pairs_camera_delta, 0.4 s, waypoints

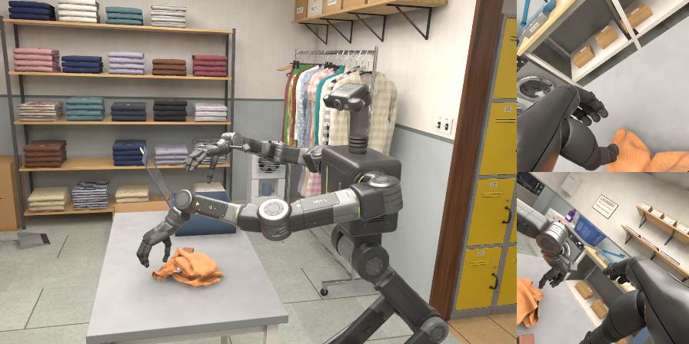R -217 10 1612, -37 90 -23, -47 -40 -79, 96, tips 15 -12 123, 21 106 124, 4 106 125, -13 107 122, -28 104 102. L -334 286 1405, -4 97 26, 94 -5 33, 42, tips 15 -18 124, 21 -75 125, 4 -76 125, -12 -77 122, -27 -79 109. Base. Camera 713, 4 -97 -26

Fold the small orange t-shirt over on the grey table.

R: position x=+0 y=+0 z=+0 thumb thumb_x=+0 thumb_y=+0 thumb_z=+0 ring ring_x=+0 ring_y=+0 ring_z=+0 | L: position x=+3 y=+33 z=+9 rotation rx=+0.5 ry=-2.2 rz=-0.6 grip=+3 thumb thumb_x=+0 thumb_y=+1 thumb_z=+0 index index_x=+0 index_y=-1 index_z=+0 middle middle_x=+0 middle_y=-1 middle_z=+0 ring ring_x=+0 ring_y=+0 ring_z=+0 little little_x=+0 little_y=+0 little_z=+0 | base forward=+0 left=+0 turn_left=+0.0
